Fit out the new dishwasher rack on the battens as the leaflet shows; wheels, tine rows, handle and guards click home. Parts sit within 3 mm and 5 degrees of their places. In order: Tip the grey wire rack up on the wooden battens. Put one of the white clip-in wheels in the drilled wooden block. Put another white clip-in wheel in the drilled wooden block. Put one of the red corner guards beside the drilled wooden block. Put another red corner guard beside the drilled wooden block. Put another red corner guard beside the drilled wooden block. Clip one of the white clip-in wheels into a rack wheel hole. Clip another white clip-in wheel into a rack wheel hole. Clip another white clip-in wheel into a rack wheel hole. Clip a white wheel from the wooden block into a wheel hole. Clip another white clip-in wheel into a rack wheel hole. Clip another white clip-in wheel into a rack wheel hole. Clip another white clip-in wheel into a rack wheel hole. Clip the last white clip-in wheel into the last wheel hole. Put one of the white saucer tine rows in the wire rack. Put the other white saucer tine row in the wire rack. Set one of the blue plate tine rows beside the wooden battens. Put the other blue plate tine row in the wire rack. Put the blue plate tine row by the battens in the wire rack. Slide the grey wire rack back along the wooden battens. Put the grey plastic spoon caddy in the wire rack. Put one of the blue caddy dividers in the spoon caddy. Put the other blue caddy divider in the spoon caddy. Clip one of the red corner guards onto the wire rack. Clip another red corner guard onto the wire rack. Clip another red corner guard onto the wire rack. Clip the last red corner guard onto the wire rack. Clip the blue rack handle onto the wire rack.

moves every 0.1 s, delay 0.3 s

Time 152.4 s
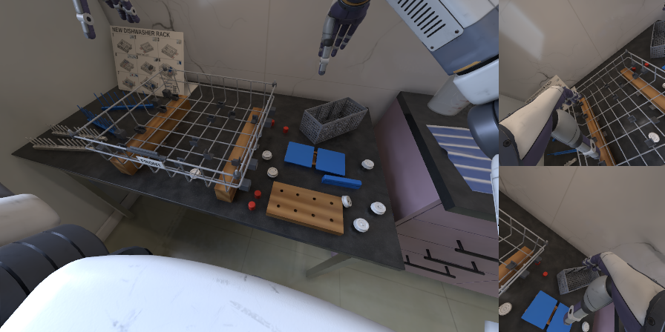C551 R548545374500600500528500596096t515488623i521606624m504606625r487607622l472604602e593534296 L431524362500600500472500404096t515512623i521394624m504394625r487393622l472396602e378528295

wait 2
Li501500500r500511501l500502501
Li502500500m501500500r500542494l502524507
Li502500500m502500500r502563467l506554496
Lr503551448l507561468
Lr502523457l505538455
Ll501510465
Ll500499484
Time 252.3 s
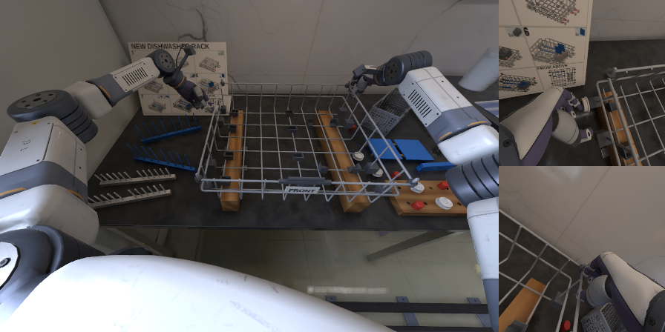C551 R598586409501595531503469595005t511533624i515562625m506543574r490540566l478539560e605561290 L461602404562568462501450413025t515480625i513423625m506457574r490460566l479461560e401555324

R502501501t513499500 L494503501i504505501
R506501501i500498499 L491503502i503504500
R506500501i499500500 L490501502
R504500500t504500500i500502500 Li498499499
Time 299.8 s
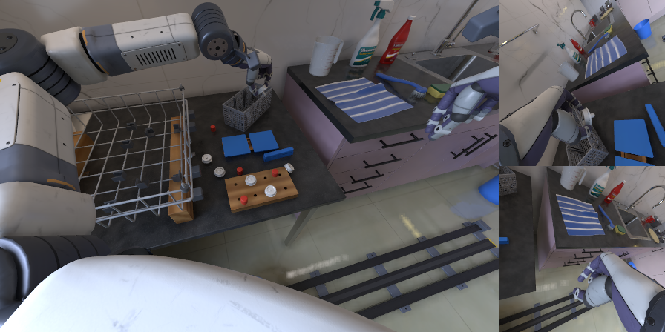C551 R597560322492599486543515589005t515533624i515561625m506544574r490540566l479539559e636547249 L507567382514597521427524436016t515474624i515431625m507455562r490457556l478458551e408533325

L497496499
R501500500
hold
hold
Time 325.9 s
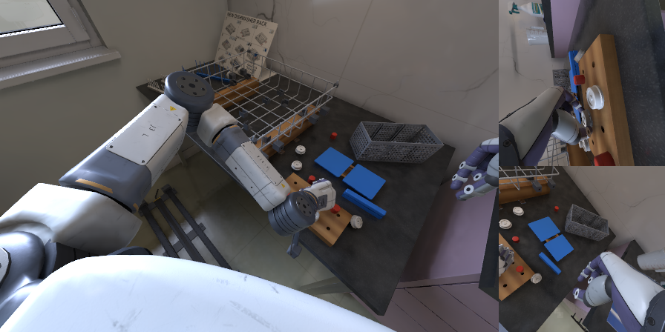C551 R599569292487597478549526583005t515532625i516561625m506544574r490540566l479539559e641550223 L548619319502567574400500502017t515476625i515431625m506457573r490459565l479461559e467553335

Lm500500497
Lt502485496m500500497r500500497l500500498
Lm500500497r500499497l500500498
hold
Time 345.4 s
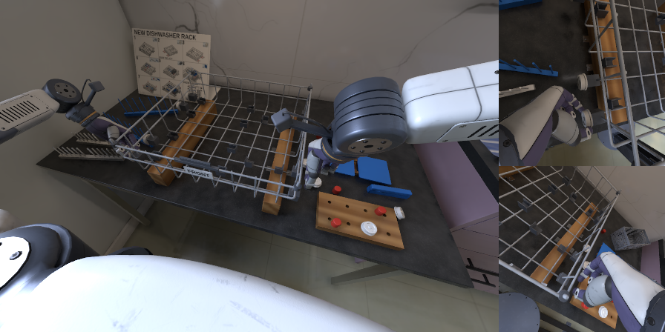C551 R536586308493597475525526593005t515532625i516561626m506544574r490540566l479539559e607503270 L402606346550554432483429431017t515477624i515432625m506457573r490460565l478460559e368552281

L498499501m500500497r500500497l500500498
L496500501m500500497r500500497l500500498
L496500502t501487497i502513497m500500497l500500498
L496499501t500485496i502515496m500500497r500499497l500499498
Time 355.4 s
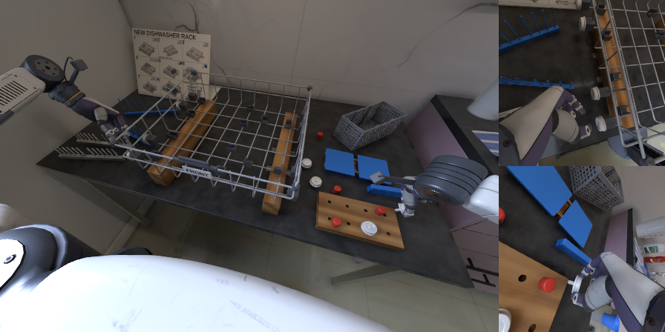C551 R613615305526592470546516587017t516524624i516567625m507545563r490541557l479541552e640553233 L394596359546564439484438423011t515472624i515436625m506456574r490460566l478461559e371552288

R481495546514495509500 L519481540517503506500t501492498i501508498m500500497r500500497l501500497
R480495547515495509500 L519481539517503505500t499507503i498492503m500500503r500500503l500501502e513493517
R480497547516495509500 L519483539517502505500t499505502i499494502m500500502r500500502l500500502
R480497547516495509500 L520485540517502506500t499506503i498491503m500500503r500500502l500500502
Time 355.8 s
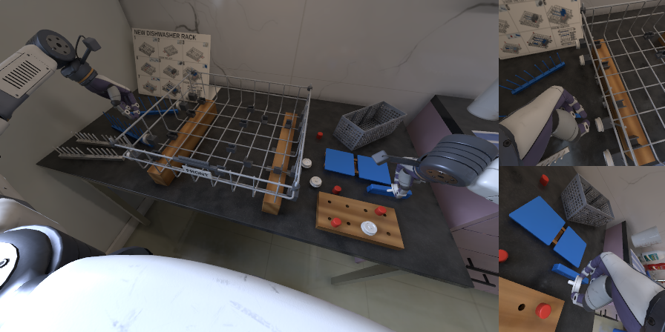C551 R607608318519597484541507591017t516524624i515567625m507545563r490543556l478542551e639552238 L402589377537582456486458410000t516462621i517448622m506456571r490460563l479460557e375551296

R480498547515495510500 L521489541517503506500r500500501l500500501
R480498548516495510500 L521491542517503506500t500501501
R480500549516495509500e491511522 L521492542517502506500i500499500l500500501
R480500548516495509500 L521493541517502506500
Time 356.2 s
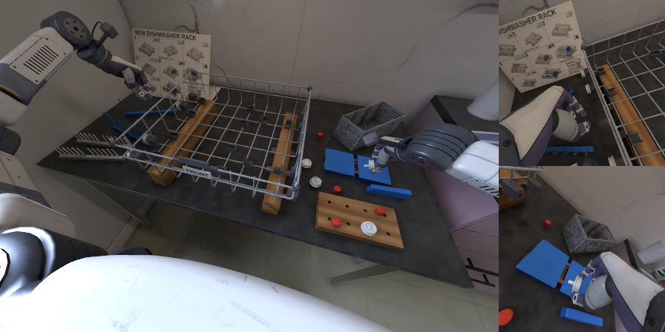C551 R598606339506600506534492594017t516524624i515567625m507545563r490543556l478542551e637554247 L410582395528593476484480403002t515466624i516442624m506456573r490460565l479461559e380549304

R480501548516495509500 L521494542518503506500e518497518
R480502548516495510500 L521495542517503506500
R480502548516495510500 L520495540517502505500
R481503547515495509500 L519499536516502505500
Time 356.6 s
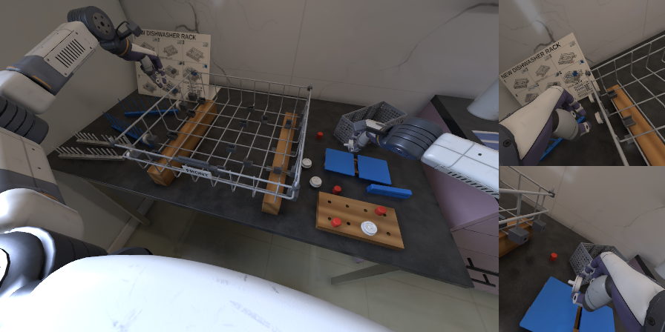C551 R590605358493596525530478593017t516524624i515567625m507545563r490543556l478542551e633558256 L417578412520598496481500402005t515468625i515439625m506456574r490460566l479461559e388549313

R480503545514496508500 L515505529512502504500
R480502540513497507500 L511513520508501503500
R481502529509498505500 L506519510505500501500
R484501518506498503500 L504521502
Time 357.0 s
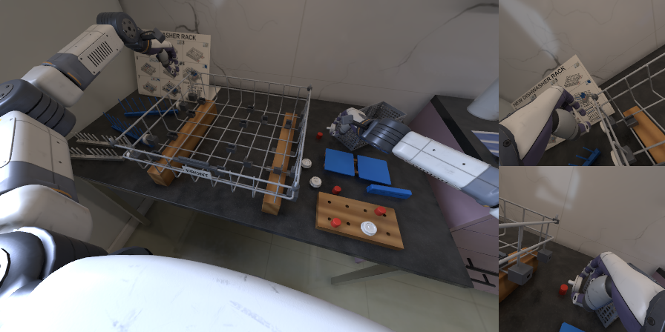C551 R579605382475585547527460587017t516524624i515567625m507545563r490543556l478542551e626568266 L427576432511597522476524406005t515468625i516439625m506456574r490460566l479461560e397549320

R488500509e491506508 L501517499
R492500503e495501506 L501511499
R496500501 L501505499
L500502499
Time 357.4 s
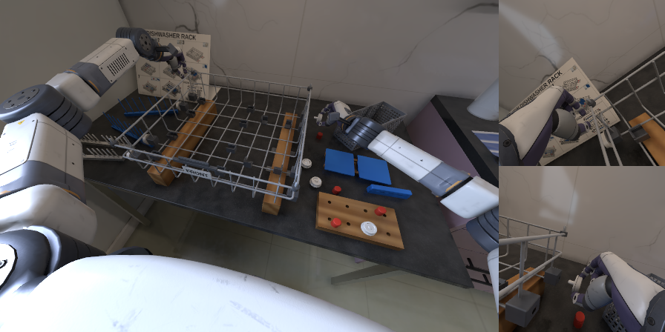C551 R571606396467576556527451583017t516524624i515567625m507545563r490543556l478542551e617576274 L430583438509595530474531409005t515468625i516439625m506456574r490460566l479461560e400553322

hold
hold
hold
R499501500 L501500500
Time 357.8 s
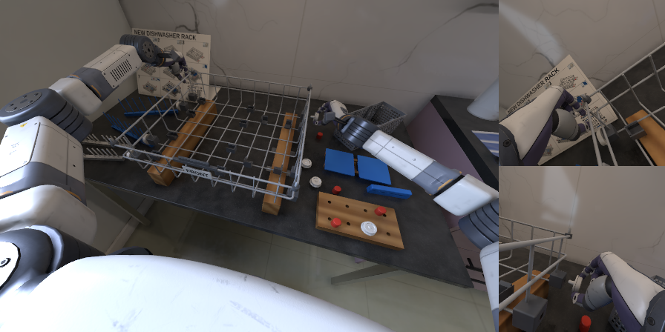C551 R569606397466575557527450582017t516524624i515567625m507545563r490543556l478542551e616577276 L430586438509595530474531409005t515468625i516439625m506456574r490460566l479461560e399555322

R498501500499499498500 L503500499
R496501501499499497500 L505501499
R495500501499499497500 L505501499
R493500501 L504501498
R493499502 L503500498
R493500502
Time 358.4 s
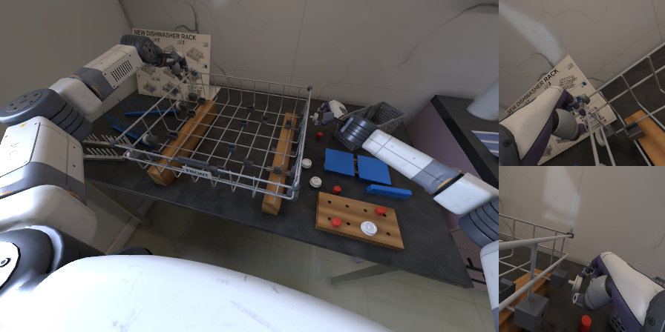C551 R568606397468576556525450583017t516524624i515567625m507545563r490543556l478542551e616576276 L431586438509595530474531409005t515468625i516439625m506456574r490460566l479461560e399555322

R493500502 L501500500
R493501501t500515496
R495501501
hold
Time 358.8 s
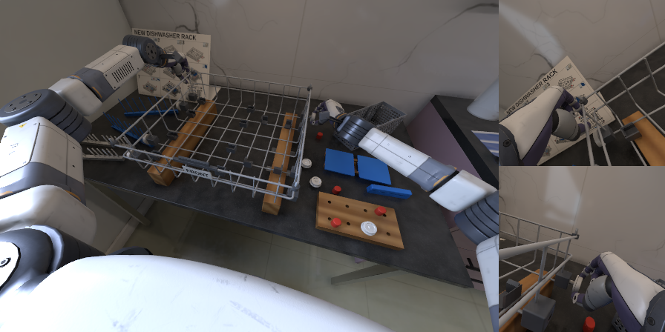C551 R565606398469577555524450583017t516524624i515567625m507545563r490543556l478542551e615576278 L433586437509595530474531409005t515468625i516439625m506456574r490460566l479461560e399555322

hold
Lt501500499
hold
Rt500510498i502488497
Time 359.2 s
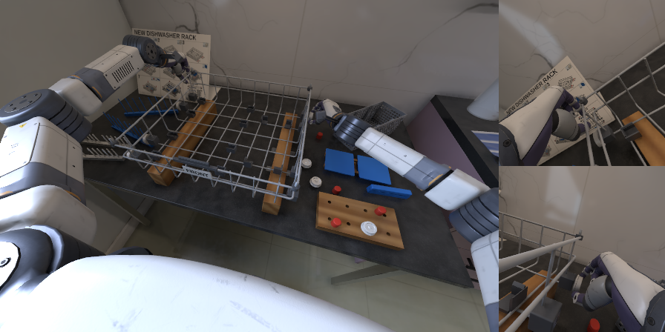C551 R563606398468577555524450583016t515525624i515568625m507545563r490543556l478542551e613576279 L433586437509595530474531409005t515468625i516439625m506456574r490460566l479461560e399555322

Rt500503499i501496499 Lt500501500
R499500499t500499500i500501500
Rt500497500i500503500 Li499499500
Rt500495500i500504500
hold
Lt501501501
Ri500501500m500499505r500498504l501498503
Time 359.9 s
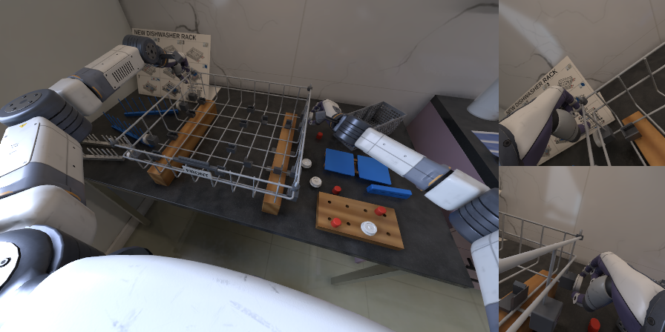C551 R563606398468577555524450583019t515524624i514571626m507545563r490543556l478542551e613576279 L433586437509595530474531409005t515468624i515439625m506456574r490460566l479461560e399555322

Rt500498500i500502500m500498507l500499503
Rm500499508r500498507l500498505
Rm500500506r500500504l500499503
Rm500501504r500500504
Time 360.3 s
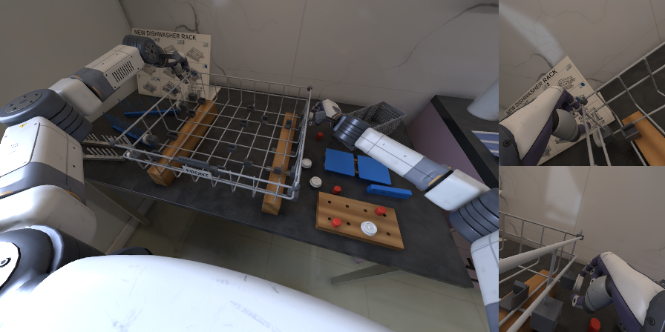C551 R563606398468577555524450583024t515520624i514574626m507545563r490543556l478542551e613576279 L433586437509595530474531409006t515468624i515438625m506456574r490460566l479461560e399555322

R501500500r500500502l501500502
R503500499r500500502
R506500498r500500502 Lt501499500
R507501496m500500501l500500502
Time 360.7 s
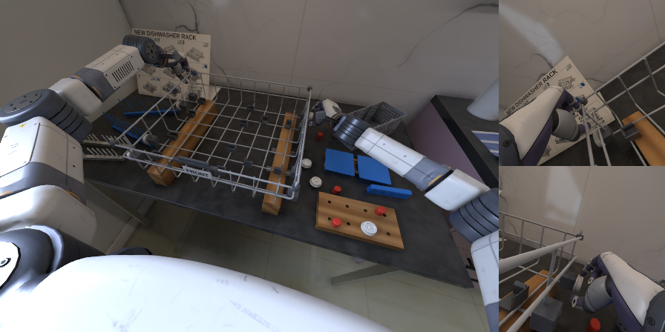C551 R563606398468577555524450583026t515518624i514575626m507543573r490541563l478540556e613576279 L433586437509595530474531409006t515469625i515438625m506456574r490460566l479461560e399555322

R508502494r500499501
R504505491
R499507488i501499500 Li500501500
R497507489t500508499i501491498m500500499r500500499l500500499
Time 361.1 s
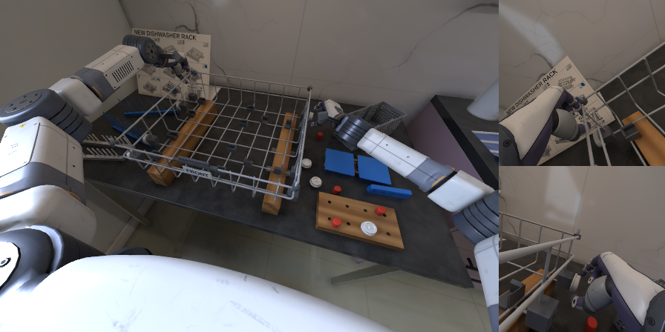C551 R565606397468577555524450583026t515518624i514576626m507544574r490541566l479540558e615576278 L433586437509595530474531409006t515468625i515438625m506456574r490460566l479461560e399555322

R497505492t500502501i500498500m499500500r500501500l500499500
R497502496t500511498i501489498m500500499r500500499l501500499 Lt501499499
R496501499t500498501i500503501m500500501r500500501l501500501
R495501501 L503500500i500499500
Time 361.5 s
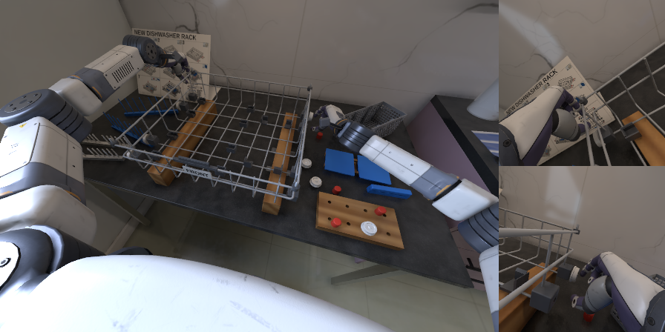C551 R566608393468577555524450583026t515518624i515575626m507544574r490540566l478540560e617579274 L433586437509595530474531409005t515468625i515439625m506456574r490460566l479461560e399555322

R494501501 L506500499t501500500
R492501501t500498500i500504500e497499504 L509500498
R489500501 L511500497
R486501502 L514500497
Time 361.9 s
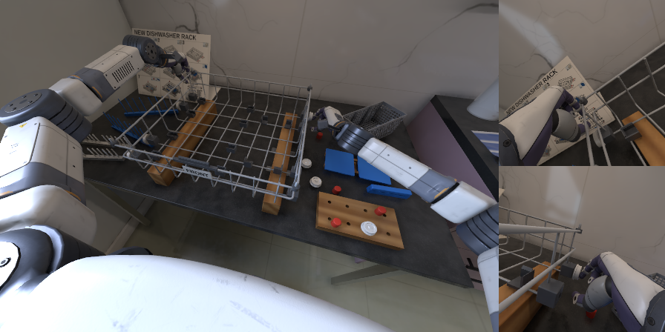C551 R564609392469577555525450583019t515523624i515570625m507544574r490540566l479539560e617580274 L433586437509595530474531409004t515467624i515439625m506456574r490460566l479461560e399555322

R484500502i501503501 L516500497t504502501
R482501502 L518500497t506502501i500502499
R481501502i502502501 L519500497t507502501
R481501502 Lt509502501i501504499
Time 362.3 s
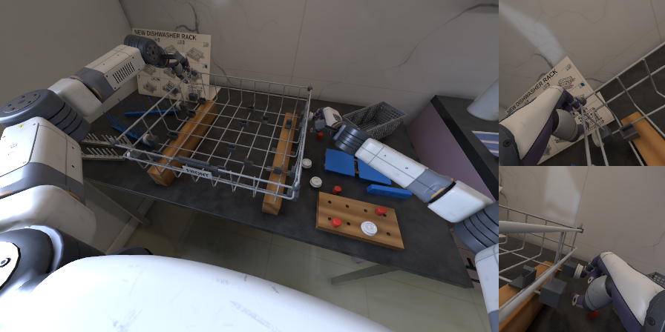C551 R564610392470577556526450583022t515521624i514572625m507544575r490540566l479539560e616580274 L434586436508595530475531408004t512466623i515437626m506456574r490460566l479461560e399555322

Lt507500501i501503500
Ri503499501 Lt505493499i501509498m500500499r500499499l500500499
Lt506486496i503516495m500500497r500500497l501500497
Ri504497501 Lt505489497i502515496
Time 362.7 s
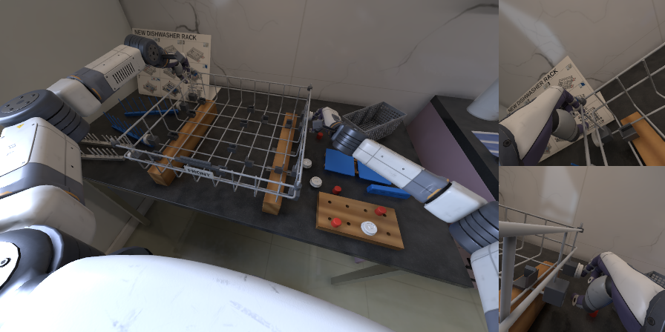C551 R563610392472577557528450582024t515521624i514575625m507544575r490540566l479539560e615581275 L434586436508595530476531408005t511466624i515437625m507456574r490460566l479461560e399555322

R486499501i504496501 L516501499t505495498i502510497m500500497r500500497l501499497
R491499500i504495501 L511501500t504501500i501507498m500500497r500500497l501500498
R498498499 L504501501t504503501i501504499m500500497r500500497l500500498
R505498498i505494500 L497501503m500500497r500500497l500500498
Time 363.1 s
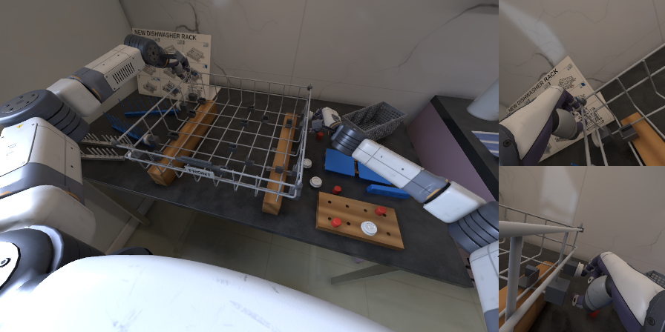C551 R563610392472577557528450582025t515521624i513577625m507544575r490540566l479539560e615581275 L434586436509595530477532408000t511460622i515439625m507456572r490460564l479461558e399555321

R509498498i505494499 L493501503t503499500i501505499m500500497e502498502
R510499499i502495499 L492501502t501500500i500503499m500500497r500499498l500499498e500497500
R507499499i498500499 L494500502t500507502i499495502m500500503r500500504l500501503
Ri497503500 L497500501
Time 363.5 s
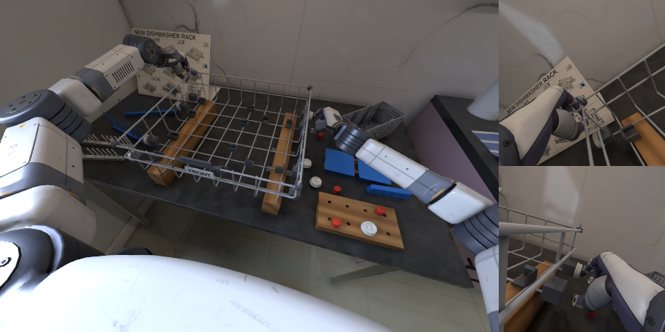C551 R564610391470577556526450583024t515521624i515576626m507544575r490540566l479539560e616580273 L433586437509595530475531408000t513461622i516441624m507456569r490460561l479461555e399555322

hold
Lm499500502r500500502l500500502
Lm499500502r500500502l500500502
Lm500500502
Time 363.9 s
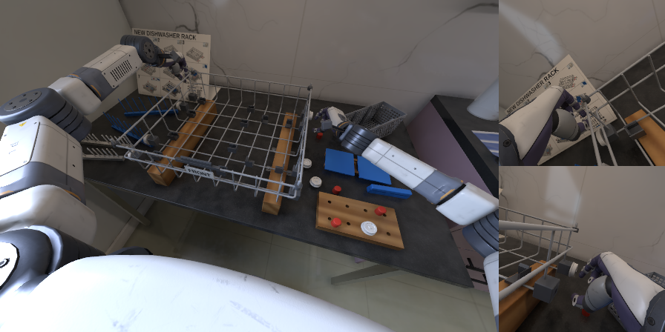C551 R567609391468577555524450583022t515521624i516571625m506544575r490540566l479539560e618579272 L431586438509595530474531409002t515465624i516440625m507456569r491460562l479461556e399554322

Lm500500502r499500502l500500502
Lm500500502
R500500501t500497500i500503500 Lm500500502
R500499503
R500498506
R500496510
R500494513
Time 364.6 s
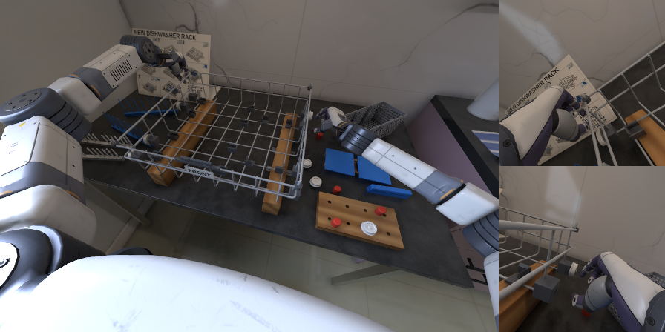C551 R567609391468577555524450583023t515521624i516573626m506544575r490540566l479539560e618579272 L431586438509595530474531409005t515468624i516439626m506456573r490460566l478461560e399554322

R499494513
R498495511e494492510
R495497508
R493498506
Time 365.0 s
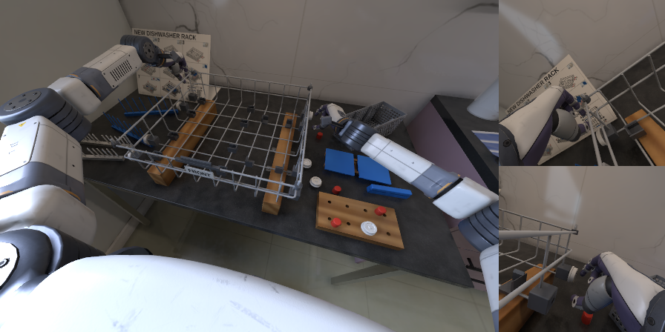C551 R567607395468577555524450583027t515518624i515576626m506544575r490540566l479539560e616577275 L431586438509595530474531409005t515468624i516439626m506456574r490460566l478461560e399554322

R493501503
R495500502
hold
hold
